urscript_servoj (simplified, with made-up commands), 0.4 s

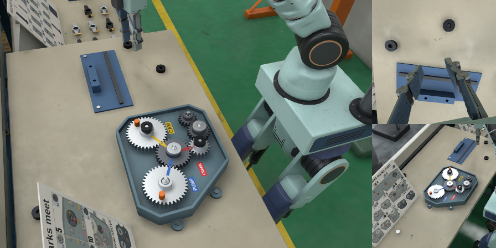R joints 21 42 -36 92 28 56 -89, 396 -387 123, -1 1 -100, -38 92 1, 48. Torso joints 405. Base. Camera 605 551 828, -27 -60 -75, -94 34 7
servoj([0.3750, 0.7341, -0.6284, 1.6131, 0.4909, 0.9700, -1.5589])
rq_move(166)
set_torso([0.405])
set_base([0.000, 0.000, 0.0000])

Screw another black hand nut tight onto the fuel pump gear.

servoj([0.6271, 0.8805, -0.5336, 1.3217, 0.4659, 1.0648, -1.8908])
